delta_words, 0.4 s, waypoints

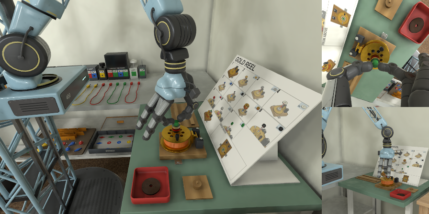R 38 314 472, 1 100 0, -90 1 -44, 11, tips 0 -19 156, 30 117 163, 0 16 158, -30 118 163. Camera 420, -2 47 88, 100 4 0

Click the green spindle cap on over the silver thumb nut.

R up 4 cw 1 close 11t500502500i500498501m500498500r500500500
